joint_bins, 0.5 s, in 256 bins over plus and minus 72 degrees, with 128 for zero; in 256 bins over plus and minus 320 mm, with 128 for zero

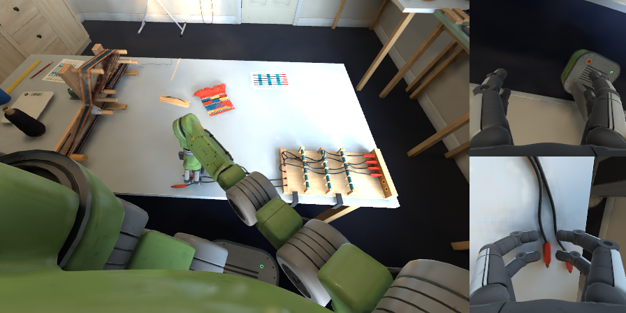R joints -51 37 23 29 148 122 4, 379 244 753, -23 -2 -97, -97 -10 23, 23, tips 18 -20 131, 18 20 130, -18 19 131, -18 -19 131. L joints 87 -42 75 82 116 153 140, 95 499 821, 0 0 -100, 37 -93 0, 126, tips 18 74 147, 18 -74 147, -18 -74 147, -18 74 147. Torso joints 639. Base. Camera 98 18 1470, 50 12 -86, 23 -97 0

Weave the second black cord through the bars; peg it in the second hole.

128 130 124 127 130 124 130 29 128 130 128 128 126 128 128 126 128 128 130 128 128 128 128 128 128 128 128 255 128 128 128 128 128 128 128 128 128 128 128 128 128 128 128 128
